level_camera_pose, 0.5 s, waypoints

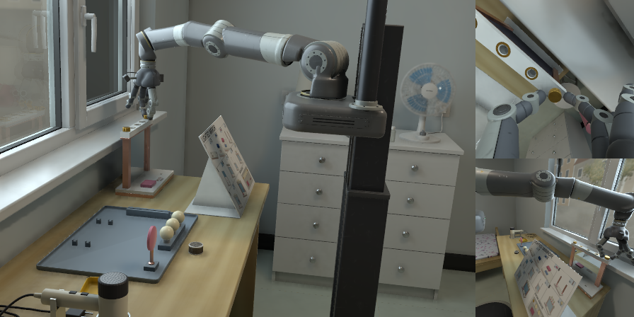R -336 394 2199, 0 100 0, -54 0 84, 33, tips 0 -29 176, 30 122 159, 0 27 178, -30 117 163. Base. Camera 653, 1 25 97, 100 -5 0
R416599800500600500446500584033t500500500i500500500m500500500r500500500 B500500500

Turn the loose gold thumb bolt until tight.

R416599800500600500400500504033t500501500i500503497r500504496
